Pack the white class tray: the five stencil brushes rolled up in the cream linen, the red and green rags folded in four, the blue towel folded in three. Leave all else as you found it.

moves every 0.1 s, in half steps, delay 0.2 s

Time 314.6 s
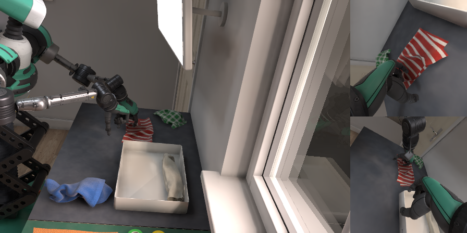C526 R457674551500600500543500590032t515514625i515579625m506544574r490540566l479539560e382625478 L464698613478594526402479496046t515495625i515411626m507457575r490460566l478461560e400666666

hold
hold
hold
L499498507
L499498516
L499500522
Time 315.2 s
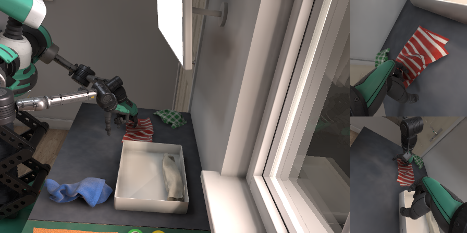C526 R457674551500600500543500590032t515514625i515579625m506544574r490540566l479539560e382625478 L463699614479594526402479496046t515495625i515411626m507457575r490460566l478461560e400667667

L498500525
L498500525
L497500528
L497500528
L498498525
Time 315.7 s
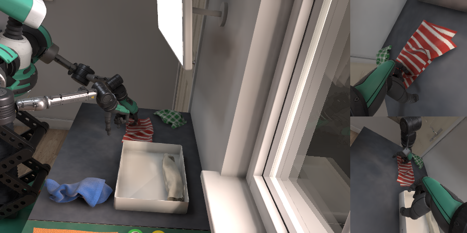C526 R457674551500600500543500590032t515514625i515579625m506544574r490540566l479539560e382625478 L463699620479594526402479495046t515495625i515411626m507457575r490460566l478461560e398668671

L497498521
L494500520
L492500521
L492500521
L489500520
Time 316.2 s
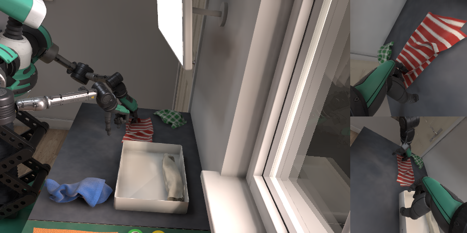C526 R457674551500600500543500590032t515514625i515579625m506544574r490540566l479539560e382625478 L462699626479594526402479496046t515495625i515411626m507457575r490460566l478461560e396668677

L489500518
L489498518
L489498518
L487500519
L486500517
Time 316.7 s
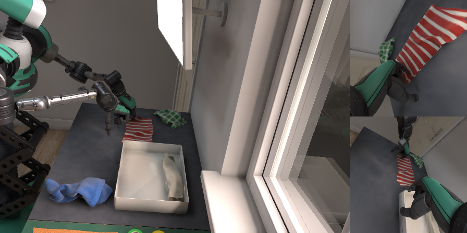C526 R457674551500600500543500590032t515514625i515579625m506544574r490540566l479539560e382625478 L459699631479594526402479496046t515495625i515411626m507457575r490460566l478461560e393669681

L488500517
L488500517
L485500516e492496521
L483500516
L483500516
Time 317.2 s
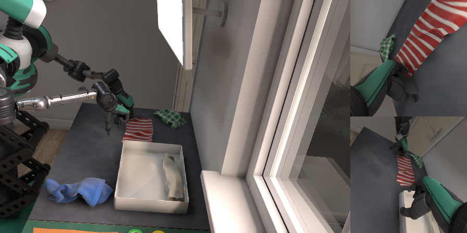C526 R457674551500600500543500590032t515514625i515579625m506544574r490540566l479539560e382625478 L456699636479594526402479495046t515495625i515411626m507457575r490460566l478461560e389669686

L482500519
L481500522
L480498523
L480498524
L483498521
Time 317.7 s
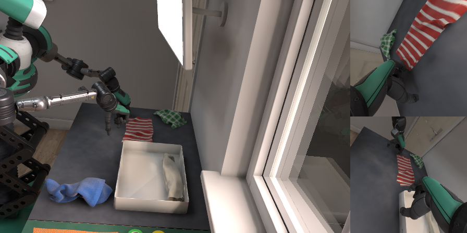C526 R457674551500600500543500590032t515514625i515579625m506544574r490540566l479539560e382626478 L451699641479594526402479496046t515495625i515411626m507457575r490460566l478461560e386669692

L490498511
hold
L500500500
L500500500
R500500504t500502500i500498500 L500498500t500499500i500502500
R501510530496508500500t500506500i500496500m500500499r500500499 L503486503496504495500t500496500i500504500m500500499
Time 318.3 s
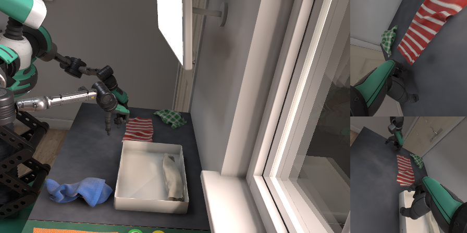C526 R457674551500600500543500590032t515514625i515579625m506544574r490540566l479539560e382626478 L448699645479594526402479495046t515495625i515411626m507457575r490460566l478461560e382668696

R503520560491518500500t500503500i500498500m499500500r500500499 L509472505491506491500t500500499i500501500
R503528584487524500500t500504500i500497500m499500500 L510464508489508490500t500499500i500502500
R504530591485526500500t500509499i500491499m500500498r500500498l500500498e563490546 L513460509488512488500t500492500i500509500m500500498r500500498l501500498
R504532582485526500500t500501500i500498500m501500500r500500501l501500500e563488552 L512460508485512487500t500499500i500501500m500500501r499500500l501500500
R505534568487524500500t500506499i500494499m501500499r500500499l500500499e557494553 L512460508485512487500t500492500i500506500m500500499r500500499l500500499
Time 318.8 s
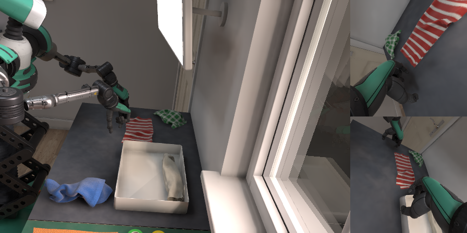C526 R458679561500600493553506585026t515518625i515576625m506544574r490540566l479539560e389625482 L450694646485596522401485500044t515494624i515413626m507456574r490460566l478461560e380667699

R505536550487520501500t500497500i500502500m500500502r500500501l500500501 L512462508486512489500t499500500i500499500m500500501r500500501l500500501
R508536536488516503500t500498500 L515462509483512488500t500499500i500501500
R508538527488514503500 L515466509483512488500
R505538522490514502500t500499500 L513468509484512490500t500498500i500502500
R505536515492510502500t500505500i500496500m500500499 L512470508485512491500t500497500i500504500
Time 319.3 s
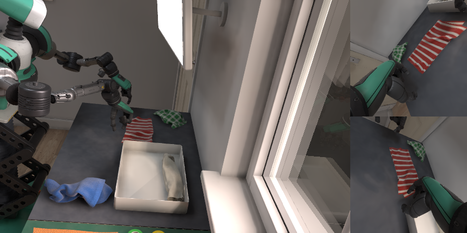C526 R459688577495598480568518571021t515522624i516572625m506543574r490540566l478539559e404625496 L454684647499599510401497513035t515488625i515419626m507457574r490460566l479461559e376663705

R504534509495506502500t500500501i499499500m500500499 L513474505488512492500t501491499i501510499m500500498r500500498l500500498
R502530504t500503500i500498500 L512480503490510493500t500499500i500502500m499500500r500500501l501500500
R500528500t500498500i500501500m500500501 L512486501491510495500i500498500r500500501l500500501
R498524501 L512488501494510496500t499503500m500500501l500500501
R498520501e502502505 L510490502494508496500
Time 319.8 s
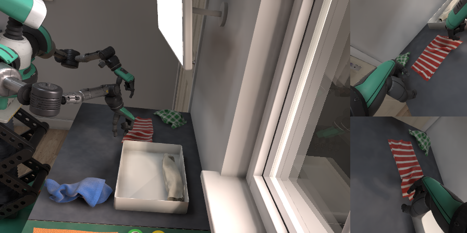C526 R461698580491596474573524564019t515523625i515571625m506543574r490540566l478539559e409628503 L458677648507600498403507524026t516482624i516426625m506457573r490460565l479461559e372661709

R500512500 L505492502
hold
hold
hold
R500500500
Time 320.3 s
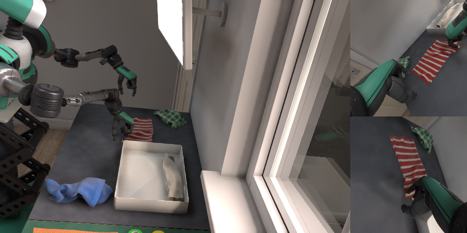C526 R460702580491596474573524564021t515522624i515572625m506543575r490540566l478539559e409629504 L460675649509599493405511529031t515485624i515422625m506457574r490460566l479461560e371660709

R500502500
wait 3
R498502501
R498504501
hold
hold
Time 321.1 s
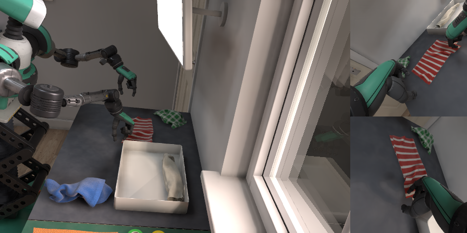C526 R460703580491596474573524564021t515522624i515572625m506543575r490540566l478539559e409629504 L460675649509599493405511529031t515485624i515422625m506457574r490460566l479461560e371660709

hold
R500502500
hold
R500502500
hold
R500502500498500501500i499501501
hold
R499502498
hold
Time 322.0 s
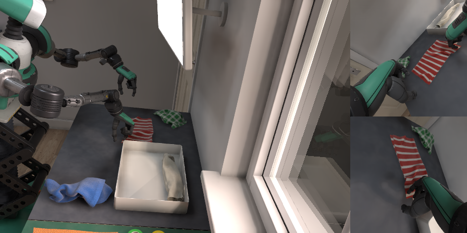C526 R461703581491596474573524564020t515522624i515571625m506543574r490540566l478539559e409629504 L460675649509599493405511529031t515485624i515422625m506457574r490460566l479461560e371660709

R501502493i500502500
R503502488
R506502484
R506502484i499502500
R507502486
R509502485
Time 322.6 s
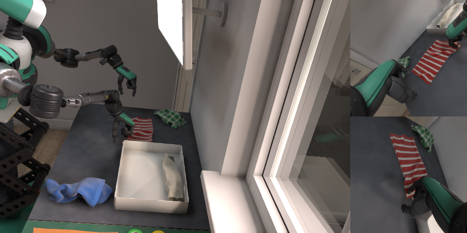C526 R461703579491596474573524564021t515522624i515572625m506543575r490540566l478539559e409629503 L460675649509599493405511529031t515485624i515422625m506457574r490460566l479461560e371660709

R511500486
R511500486
R510500489
R507500490
hold
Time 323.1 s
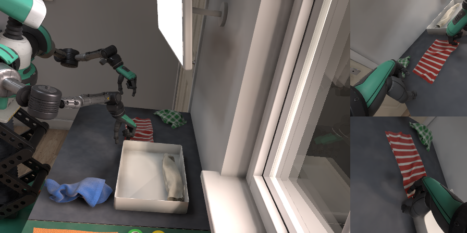C526 R463703576491596474573524564021t515522624i515573625m506543575r490540566l478539559e408629502 L460675649509599493405511529031t515485624i515422625m506457574r490460566l479461560e371660709

Ri500501501
R500500500
hold
R500498500t500499500i500502500
R500478504501498497500
R501456506503494497500t500498500
R500446509503490497500
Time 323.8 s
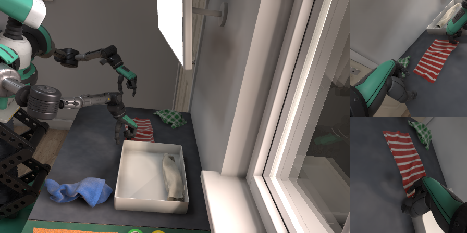C526 R464703574491596474573524564022t515522624i515573626m506543575r490540566l478539559e407629501 L460675649509599493405511529031t515485624i515422625m506457574r490460566l479461560e371660709

R501450511503488497500t500498500
R503460512503486497500e499482498
R508470512504484498500t500498500i500501499
R513474514505480498500
R516476515507476497500
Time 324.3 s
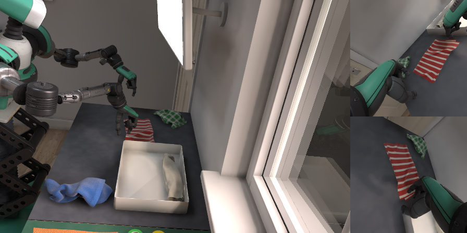C526 R465691577497597476568520571025t515519624i515575626m506543575r490540566l478539559e407625500 L460675649509599493405511529031t515485624i515422625m506457574r490460566l479461560e371660709

R520480515507472497500i500501500
R522482514505470498500t500499500i500501500
R523484512506470499500
R525488511506470499500t500498500i500501500
R524492509506470499500
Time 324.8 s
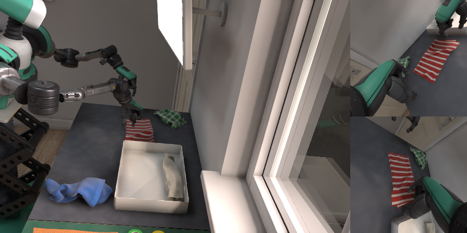C526 R470685581504598482549514586027t515518624i515576625m506543575r490540566l478539559e408625502 L460675649509599493405511529031t515485624i515422625m506457574r490460566l479461560e371660709

R521496508506470499500i500501500
R520500504506468499500
R519504502506468499500i500501500
R519506502506468499500
R519510502506468499500t501499500i500501500
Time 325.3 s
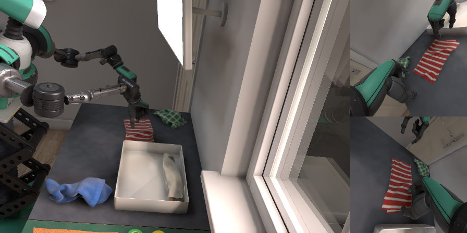C526 R476683584508599490522508597029t514516624i515577625m506543575r490540566l478539559e410629506 L460675649509599493405511529031t515485624i515422625m506457574r490460566l479461560e371660709

R518512501507468501500
R518512501505470502500t500498500i500502500
R514512502503474501500
R510508502503480501500t500499500
R504504500503488501500e506498517
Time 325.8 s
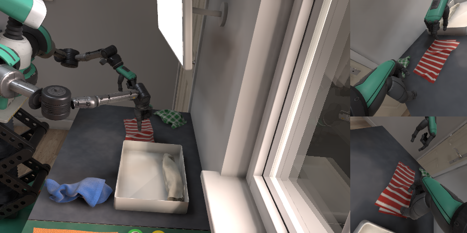C526 R481686585509600499493501600031t515515624i515578625m506543575r490540566l478539559e414635514 L460675649509599493405511529031t515485624i515422625m506457574r490460566l479461560e371660709

R502502499
hold
hold
R501524502t500501500
R502548505t500505500i500495500m500500499
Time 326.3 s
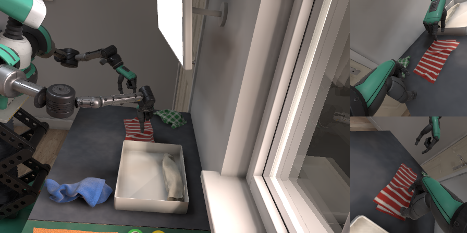C526 R483687586508600502483500598032t515514624i515580625m506543575r490540566l478539559e415635519 L460675649509599493405511529031t515485624i515422625m506457574r490460566l479461560e371660709

R502558508t500502500i500498500
R502554505t500506500i500495500
R500544504t500499500i500501500
R498532501m500500501
R500522500
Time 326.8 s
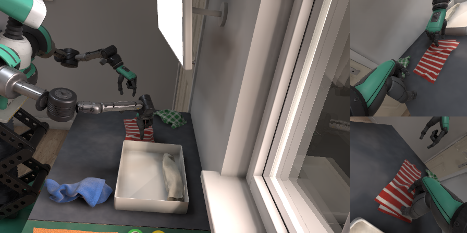C526 R483698587508600502483500598027t515518624i515576625m506543574r490540566l478539559e415640522 L460675649509599493405511529031t515485624i515422625m506457574r490460566l479461560e371660709

R500518500
R500510500
hold
hold
R499506498500500500500
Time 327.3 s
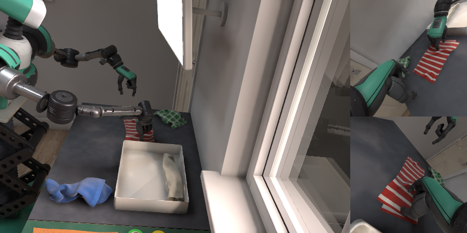C526 R483704587509600502483500599029t515516624i515577625m506543575r490540566l478539559e415643524 L460674649509599493405511529031t515485624i515422625m506457574r490460566l479461560e371660709

hold
hold
R500504500t500502500i500498500
Rt501507500i501494500m500500499
R501504502t501515498i501487498m500500497r500500497l501500497
R499504503t502522496i502481496
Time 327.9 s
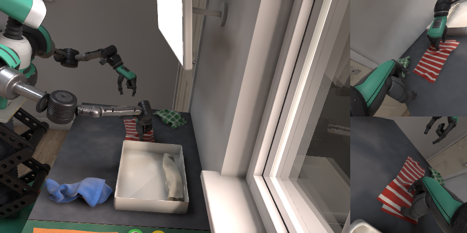C526 R483704587509600501483500599029t515516624i515577625m506543575r490540566l478539559e415643523 L460675649509599493405511529031t515485624i515422625m506457574r490460566l479461560e371660709

R498504505t502520495i502483496m500500497r500500497
R498504505t501514497i501489498m500500497r500500497l501500498
Rt500504500i500497500m500500497l501500498
R499500503t500500501i500500501r500500498l500500498
R498500505t499497501i499503501m500499500r500501500l500501500
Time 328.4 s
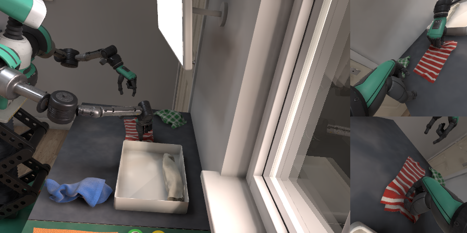C526 R483704588509600502483500599000t516538620i517556622m506543570r490540562l479539556e415643524 L460675649509599493405511529031t515485624i515422625m506457574r490460566l479461560e371660709

Rt499492502i498507502m500500502r500500503l500500503
R498502505t499490503i498509503m500500505r500500504
R500502504i499506502r500500504l500499504
R500502504t499492502l500500502
R500504504t500497502i500500501m500501502
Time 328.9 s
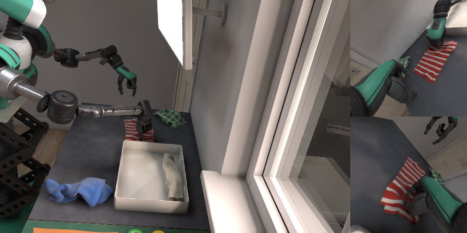C526 R483704590509600502483500599004t515534622i516562624m506543571r490540563l479539557e415643524 L460675649509599493405511529031t515485624i515422625m506457574r490460566l479461560e371660709

R500504504t500503500i500496499m500501500e503494501
Rt501511497i502489497m500500497r500501498l500500498
R499506503t502519494i503483494r500500497
R498504505t502517494i502486495m500500497l501500497
Rm500500497r500500497
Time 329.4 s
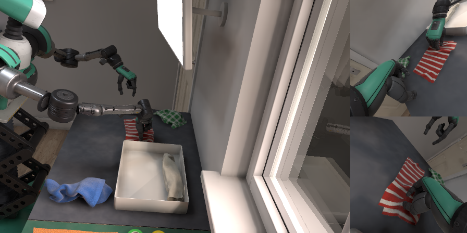C526 R483704590509600501483500599003t515534623i516559624m507544573r490540565l479539559e416642525 L460675649509599493405511529031t515485624i515422625m506457574r490460566l479461560e371660709

R499502503i501490496m500500497r500500497l501501498
Rt502512496m500500497r500500497l500501498
R499502503t502513496i502489496m500500497r500500497l500500498
Rm500500497l500500498
R499502503t502513495i502488495m500500497r499501498l500501498
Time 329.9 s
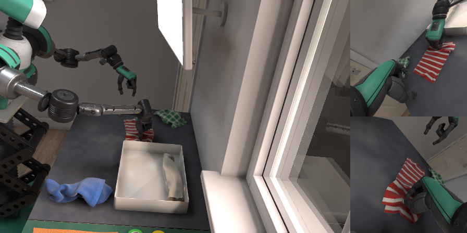C526 R483704591509600502483500599000t515540622i517555623m507544568r491540560l479540555e416643525 L460674649509599493405511529031t515485624i515422625m506457574r490460566l479461560e371660710

Rt502514495i502487495r499501498l500501498
Rm500501498
Rr500501499l500501499
Ri502486495
Rt502515494r500502499
hold
